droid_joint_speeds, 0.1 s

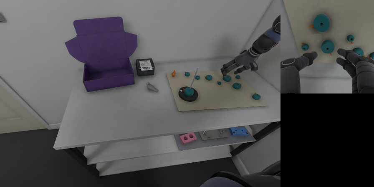R joints -17 107 3 102 -55 5 26, 678 -743 69, 32 -4 -95, 11 99 0, 57, tips 0 -40 177, 15 39 178, -15 39 178. Torso joints 578. Base. Camera 132 -25 594, 67 -14 -73, -21 -98 -1

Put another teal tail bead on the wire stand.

[-0.03, -0.04, -0.02, 0.00, 0.04, -0.04, -0.02, 0.62, 0.000, 0.000, 0.000, 0.000, 0.000, 0.000, 0.000, 0.000, 0.000, -0.001, 0.000, 0.000, 0.00]
